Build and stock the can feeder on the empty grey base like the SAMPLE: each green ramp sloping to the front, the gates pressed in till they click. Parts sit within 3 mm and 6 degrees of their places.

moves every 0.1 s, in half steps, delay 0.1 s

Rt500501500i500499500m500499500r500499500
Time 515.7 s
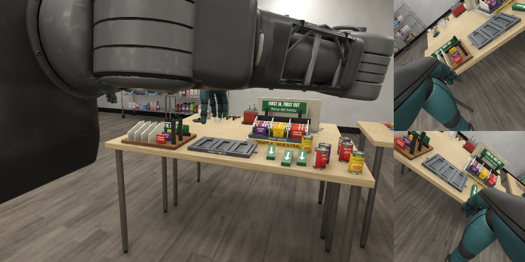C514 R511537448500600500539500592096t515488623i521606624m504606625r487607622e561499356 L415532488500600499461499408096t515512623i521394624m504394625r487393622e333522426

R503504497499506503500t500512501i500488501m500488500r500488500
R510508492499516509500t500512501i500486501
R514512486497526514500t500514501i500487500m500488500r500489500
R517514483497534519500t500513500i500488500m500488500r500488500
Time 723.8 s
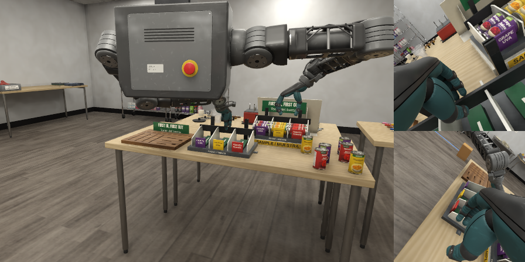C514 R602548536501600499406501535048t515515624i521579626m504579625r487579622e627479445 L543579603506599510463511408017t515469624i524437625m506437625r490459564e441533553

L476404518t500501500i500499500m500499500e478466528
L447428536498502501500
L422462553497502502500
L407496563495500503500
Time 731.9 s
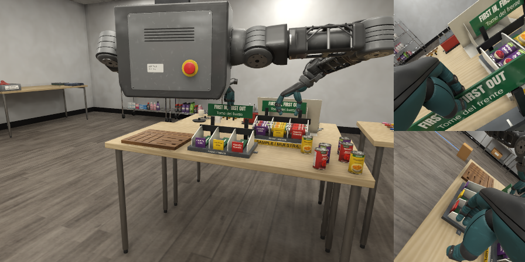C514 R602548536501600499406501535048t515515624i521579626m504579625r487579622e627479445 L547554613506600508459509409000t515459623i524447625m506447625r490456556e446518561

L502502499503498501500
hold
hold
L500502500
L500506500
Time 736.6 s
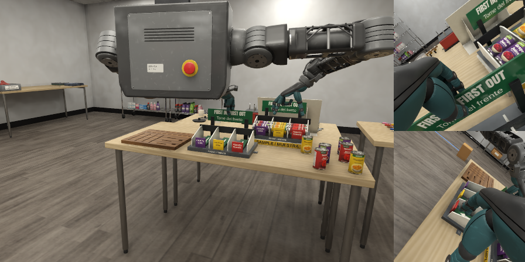C514 R602548536501600499406501535096t515488623i524605625m506606625r490540567e627479445 L547562613505599509460510409016t515469625i524438626m506438626r490460566e446521559

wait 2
R492488503503500512500t500516501i500488501m500488500 L500464500
R483476503507500526500 L493432500e492472517
R478464507511500536500i500489500m500488500 L464428499
R476464508512500538500t500503500i500498499m500495500 L426456499
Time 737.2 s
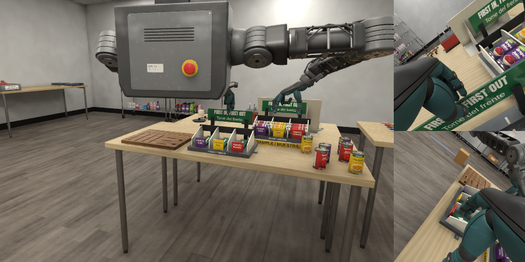C514 R600546536493600501406493535080t515501624i523594626m506597625r490540566e627479445 L547556613506599509460511409016t515469625i524438626m506438626r490460566e446519560

R471464506511500540500t500501500i500501500m500499500 L396484496
R471464506511498540500i500499500m500498500 L388496495
R474464507511498540500 L386504496e389510496
R474464507513500539500 L386502496e389504492
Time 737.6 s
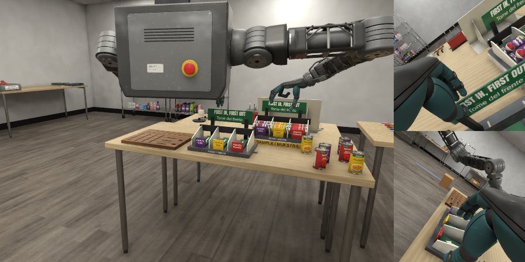C514 R594538538466594509412465533073t515504624i524592626m506592625r490540566e627479444 L529550612506599509460511409016t515469625i524438626m506438626r490460566e429520562

R474466507511500540500 L386502496e391502484
R472466508511500540500 L386504496e394500477
R472466508511498540500 L388504495e395494471
R472466508511500540500 L386502496e395490464
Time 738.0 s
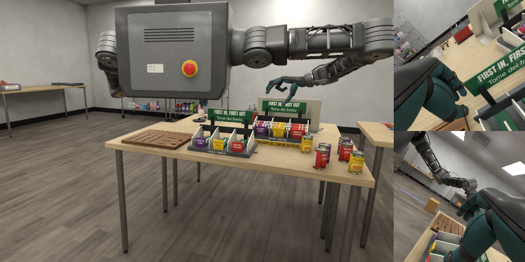C514 R587530539442580516425440528071t515504624i523590626m506590625r490540566e627480445 L506551611506599509460511409016t515469625i524438626m506438626r490460566e406521559

R471466506511500540500 L386502496e399484459
R471468506511500540500 L386504496
R471470506511500540500 L386504496498500501500
R472470508511500540500 L385504497
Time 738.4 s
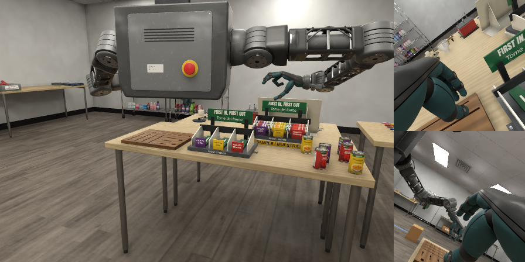C514 R581523541423560521445420523071t515504624i523590626m506590625r490540566e628483447 L484551610506599509460511409016t515469625i524438626m506438626r490460566e386518551

R474472507510500539500 L386502496
R475474506510502539500 L386502496
R476478503511504540500 L388502495
R478480502511504540500 L391502495
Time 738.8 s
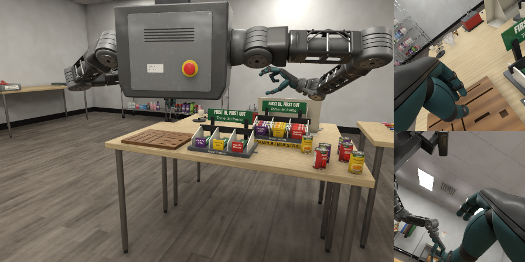C514 R575516543410535525469407517071t515504624i523590626m506590625r490540566e628486451 L461552609505599509460510409016t515469625i524438626m506438626r490460566e368511539

R479482504508506540500 L404502497
R483486503508508540500 L421502498
R487490501508510540500 L454502498
R487492499508510540500
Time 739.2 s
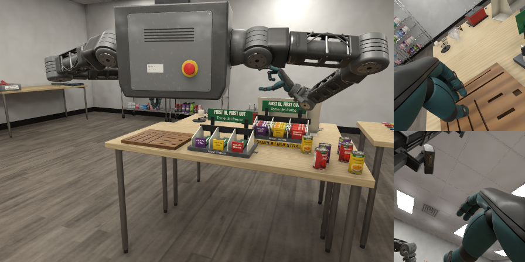C514 R571511544405507531496401511071t515504624i523590626m506590625r490540566e629490454 L442552608505600508460510409016t515469625i524438626m506438626r490460566e356501527

R490496499506510539500 L500500500
R493500497506512539500
R497504495503514538500
R500510493502516537500
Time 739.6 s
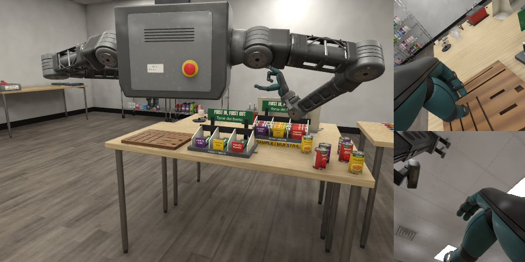C514 R569509543411476539527404505071t515504624i523590626m506590625r490540566e628497458 L439552608505600508460510409016t515469625i524438626m506438626r490460566e355499526

R506516491499518536500
R509516492498518534500
R506512494499512524500
hold
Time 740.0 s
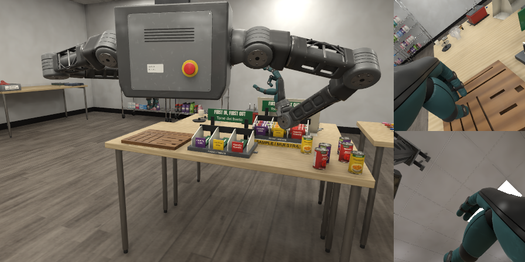C514 R571511542424457549550414501071t515504624i523590626m506590625r490540566e627502460 L439552608505600508460510409016t515469625i524438626m506438626r490460566e355499526

hold
hold
R508510495499508513500
R515522490497518525500e496516509
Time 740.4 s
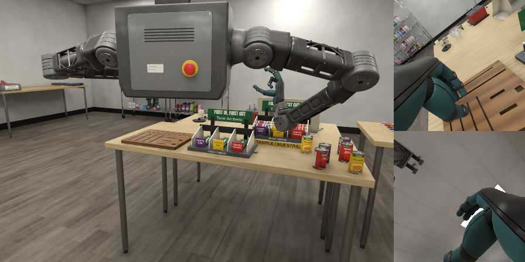C514 R571511542426455550552415500071t515504624i523590626m506590625r490540566e627502461 L439552608505600508460510409016t515469625i524438626m506438626r490460566e355499526

R519532486492524533500
R524534485491524531500
R529540482490524532500
R533542482489526531500
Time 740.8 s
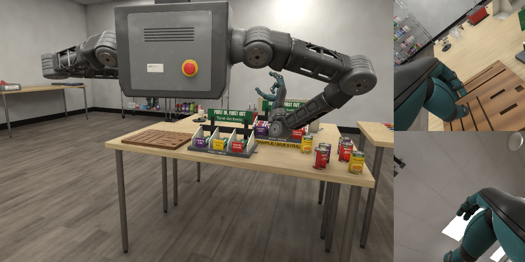C514 R576516540443444561567426495071t515504624i523590626m506590625r490540566e626506462 L439552608505600508460510409016t515469625i524438626m506438626r490460566e355499526

R535546480488526529500
R538548481486526527500
R539548480485526528500e490526485
R540548482485526528500e487532468
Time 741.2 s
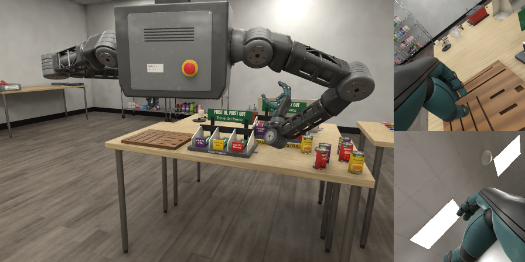C514 R584525537467441574579440488071t515504624i523590626m506590625r490540566e625510461 L439552608505600508460510409016t515469625i524438626m506438626r490460566e355499526

R541550479485528528500e482538457
R541550479485528528500e481536455
R541548479483528529500e482532460
R540546482485526528500e482526464
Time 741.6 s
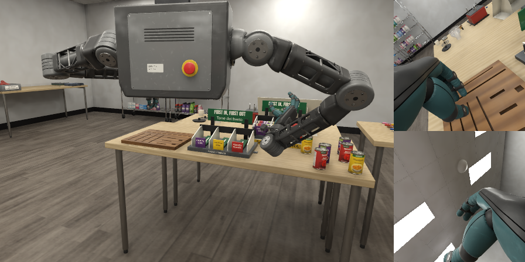C514 R593535533493446584586455478071t515504624i523590626m506590625r490540566e622517454 L439552608505600508460510409016t515469625i524438626m506438626r490460566e355499526

R540546482485526528500e482524467
R542548483484526527500e482522471
R540548482482528528500e484520475
R542546483485528528500e483520473
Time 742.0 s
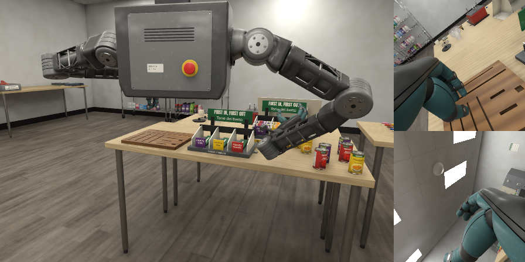C514 R603546530521458588589470465071t515504624i523590626m506590625r490540566e618523446 L439552608505600508460510409016t515469625i524438626m506438626r490460566e355499526

R540546485485528528500e478522469
R540546485485526528500e474524462
R539546483483526529500e470524460
R542546483483526529500e466528457
